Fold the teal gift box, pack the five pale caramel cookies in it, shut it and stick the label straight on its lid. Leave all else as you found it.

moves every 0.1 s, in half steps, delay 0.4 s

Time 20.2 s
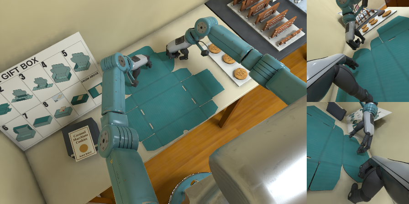C566 R511726400495600499400495502003t517521607i520535572m506543575e583673348 L474721379500600500445500416090t515506625i521401626m504400625e466666290

R503504500500488503500 L516516477496506502500
R503502500500490503500 L517516473497508500500t502500500
R503502500500494500500 L517516473496508499500
L516516474t504500500m502502501
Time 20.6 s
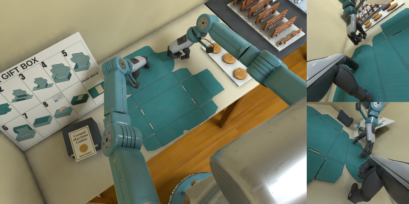C566 R512725399492600499401492488003t517521607i520535572m506543575e579669349 L473725380500600502449502414090t514506625i521401626m503401625e468666291

L510524482t504499500
L500530490t504499500m502503501
L498532493494500501500t505498500
Lm502504501
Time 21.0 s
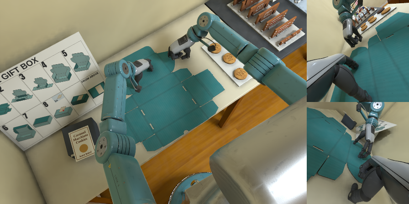C566 R513726399491600499402491481003t517521607i520535572m506543575e577666350 L477725376500600502445501416092t513506624i521401626m503398625e463670287

R497502503 Lt505497501
L499532489494500501500t505496502m501504502
Lt505495502
hold
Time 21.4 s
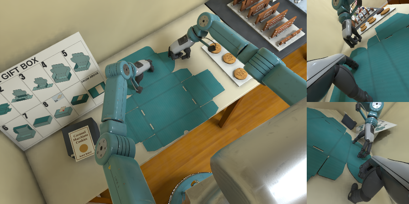C566 R513725399492600499402492481003t517521607i520535572m506543575e577666350 L477725376500600502445502416093t514508623i521401626m504399624e463671286

R500500503 L499528489t505495501m500504502
R504488498499500502500 L499508489t505494501m500505502
R509476492 L497486487
R517476483499502504500 L484470472500500497500
R524484471499504504500e573542493 L470462452507500495500t498501500m500501500
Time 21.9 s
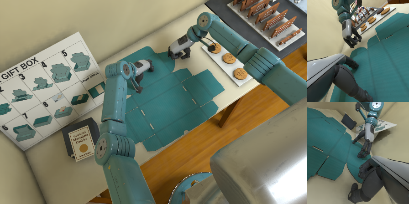C566 R512725399492600499402492481003t517521607i520535572m506543575e576666350 L477725376500600502445502416093t514508624i521401626m505399625e463671286

R533496460499506507500e585548485 L458474432509500492500t497503500m499498499
R539508452498508509500e587550476 L453486422509502492500m499497499
R534516458498506509500 L450494420512502492500t498502500
R525522469498504506500 L451498421512502492500
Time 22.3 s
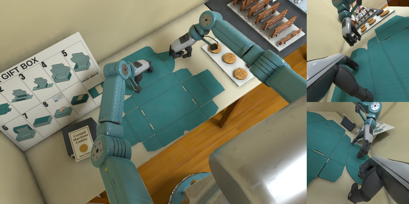C566 R514722398490600498402490482003t517521607i520535572m506543575e584671350 L476721373501600501445502416085t519502625i521401626m505404627e459672282

R517524480 L460510439508500494500
R511526486497502503500 L473522460504500495500
R507526495 L488530480
R503524497 L498530493
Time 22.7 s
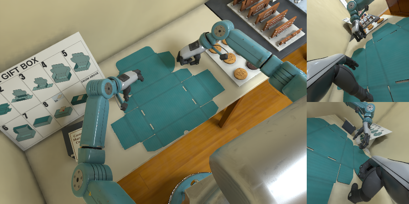C566 R522722388485599499402485487003t517521607i520535572m506543575e602681345 L466717358506599510445511417090t516505625i521401626m504401626e445679264

R498516490 L510522498
R495508481 L518508497500500500500
R499508476 L519502492500502500500t501499500
R506508474500502500500 L512504489
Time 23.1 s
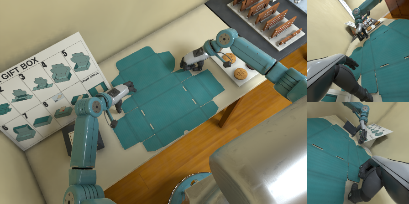C566 R524728385483598498402483489003t517521607i520535572m506543575e606685342 L460721348509599514446517418090t515506625i521401626m504401626e441682252

R513506469500504500500 L508504484500504500500
R515506463500506500500 L511504478501506498500t502500499
R514506467499506502500 L509504479501506498500
R510506475 L507504485
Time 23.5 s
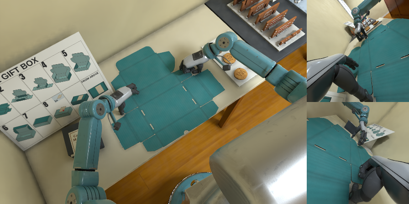C566 R524729382483598498402483489003t515522606i520535572m506543575e607686341 L463723347509599514445517418091t514506625i521401626m504401626e442684251

R507506485498502499500 L504504493498502499500t503501500
R504506495
R503502505 L493498502
R505496512 L486492504
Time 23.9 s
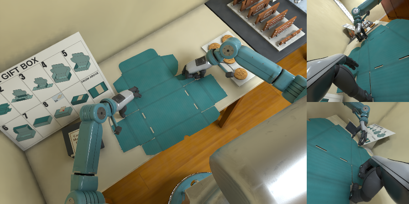C566 R526729376483598499402483493002t515522606i520535572m506543575e614689337 L465723343510598514442517420089t514505624i521401626m504401626e441684248

R504484514 L486480504
R501474508 L493474502t499500501e489484501
R500480503 L499480502
R500492500
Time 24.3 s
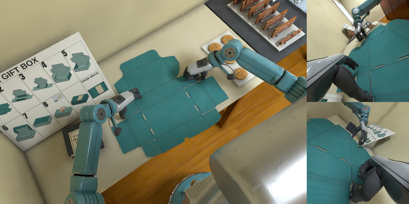C566 R528729375483599499402483494002t516523606i520535572m506543575e615689337 L465723342510599513441517421090t516506624i521401626m504401626e441684248

L500500500t499499500
hold
hold
hold
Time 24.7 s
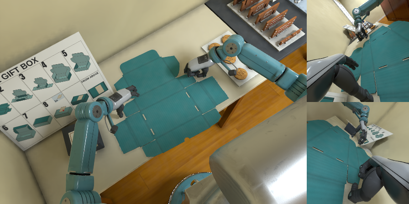C566 R528725376483599499402483494003t517522606i520535572m506543575e615687338 L463719343510599514442517421091t516507625i521401626m504401626e439681248

R501500498
hold
R501500498
hold
hold
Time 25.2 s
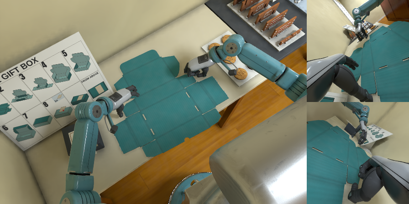C566 R528725376483599499402483494003t517522606i520535572m506543575e615687338 L463719343510599514442517421090t515506625i521401626m504401626e439681248

R487500523501498498500 L511500525497502503500
R472502547501494496500 L522500549496502505500
R463502563499492494500 L530502571492504506500
R462502568501490493500 L535502580489504507500
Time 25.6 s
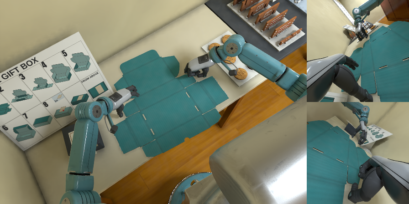C566 R528725376483599499402483494003t517521606i520535572m506543575e616687338 L463719343510599514442517421090t515506625i521401626m504401626e439681248

R461500566501490493500 L538500583491504508500
R463500563502492494500 L538502580491504508500
R465504546502494494500 L535506578491504508500
R468508526502496494500 L531510575494504508500
